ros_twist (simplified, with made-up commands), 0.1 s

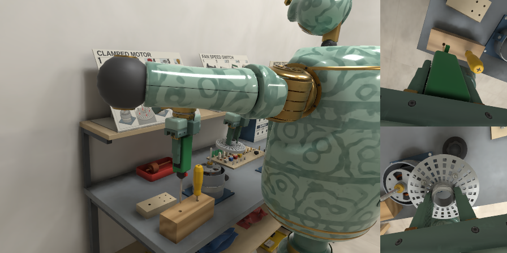R 385 -110 204, 12 4 -99, -1 -100 -4, 36. L 317 248 250, -1 1 -100, 14 -99 -1, 43. Base. Camera -194 779 548, 65 -71 -27, -73 -68 5

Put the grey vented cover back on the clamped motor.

right_twist: {linear: {x: 0.020, y: 0.188, z: 0.100}, angular: {x: -0.06, y: -0.12, z: -0.01}}
right_gripper: {position: 0.026}
left_twist: {linear: {x: 0.000, y: 0.000, z: 0.000}, angular: {x: 0.00, y: 0.00, z: 0.00}}
left_gripper: {position: 0.033}
cmd_vel: {linear: {x: 0.000, y: 0.000}, angular: {z: 0.00}}
